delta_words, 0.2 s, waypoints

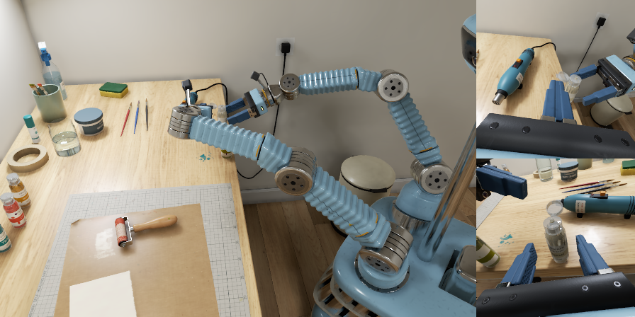R -26 672 1113, -91 38 -19, -21 0 98, 64. L -108 609 1049, 15 34 93, 99 -1 -15, 0. Camera 731, 0 61 79, 100 0 0

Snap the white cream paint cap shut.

R left 28 down 13 near 4 tipaway 0
